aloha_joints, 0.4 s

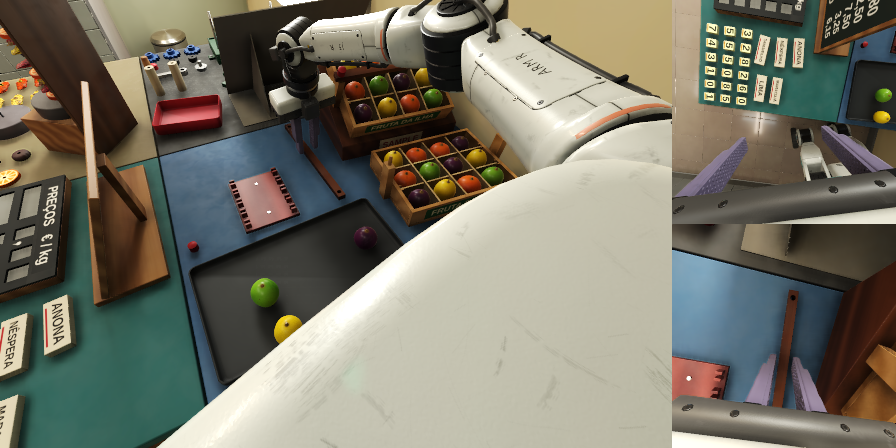R joints 89 36 -111 47 -83 66 24, 640 -416 31, 16 -10 -98, -23 -97 7, 27. L joints 129 58 -104 117 117 -98 59, 364 249 279, 0 0 -100, 0 -100 0, 128. Torso joints 353. Base. Head -42 52. Camera 126 -50 515, 46 -41 -79, -67 -74 0
[2.244, 1.007, -1.810, 2.044, 2.038, -1.709, 1.029, 1.00, 1.549, 0.637, -1.939, 0.813, -1.453, 1.148, 0.415, 0.21, 0.353, 0.000, 0.000, 0.000, -0.732, 0.908]

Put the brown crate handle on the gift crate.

[2.244, 1.007, -1.810, 2.044, 2.038, -1.709, 1.029, 1.00, 1.522, 0.630, -1.936, 0.795, -1.452, 1.123, 0.407, 0.21, 0.353, 0.000, 0.000, 0.000, -0.730, 0.908]
